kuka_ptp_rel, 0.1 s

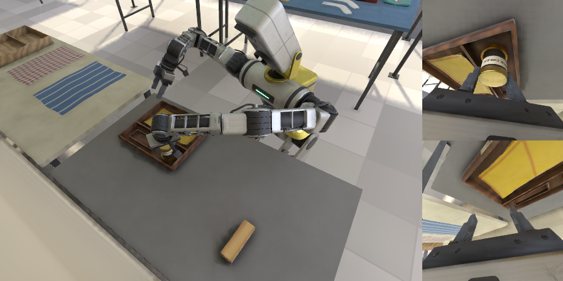R joints 147 84 -122 128 -100 86 -126, 410 -361 136, 56 -13 -82, 21 98 0, 72. L joints 113 -8 -123 47 -27 70 117, 520 -109 72, -9 -40 -91, 98 -21 0, 54. Torso joints 235. Base. Camera 694 479 771, -36 -54 -76, -80 60 -4

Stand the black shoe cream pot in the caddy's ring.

L: PTP_REL {A1 -0.27, A2 0.04, A3 -0.12, A4 0.43, A5 -0.14, A6 -0.59, A7 0.06}
L: GRIP(43.9)
